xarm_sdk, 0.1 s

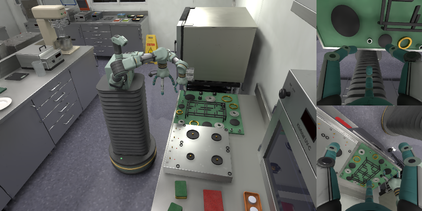R 416 -348 352, 0 0 -100, 0 100 0, 142, tips 0 -82 147, 71 41 147, -71 41 147. L 551 -62 127, 0 0 -100, 42 -91 0, 73, tips 0 51 147, 36 -21 147, -36 -21 147. Base. Camera 520 -1536 1080, -10 80 -60, 100 9 -5
right.set_servo_cartesian([416.3, -347.7, 351.8, 179.9, 0.0, 179.9])
right.set_gripper_position(850)
right.move_thumb(0.0, -81.8, 146.7)
right.move_index(70.7, 40.8, 146.7)
right.move_middle(-70.7, 40.8, 146.7)
left.set_servo_cartesian([550.8, -62.1, 127.0, -180.0, 0.1, 25.0])
left.set_gripper_position(436)
left.move_thumb(0.0, 50.9, 147.0)
left.move_index(35.6, -20.6, 147.0)
left.move_middle(-35.6, -20.6, 147.0)
base.move(0.0, 0.0, 0.0)

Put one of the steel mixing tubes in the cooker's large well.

right.set_servo_cartesian([416.0, -347.4, 352.3, 179.9, 0.0, 179.9])
left.set_servo_cartesian([557.3, -65.8, 88.9, -180.2, -0.2, 27.8])
left.set_gripper_position(315)
left.move_thumb(0.0, 40.4, 147.0)
left.move_index(24.6, -14.6, 147.0)
left.move_middle(-24.6, -14.6, 147.0)
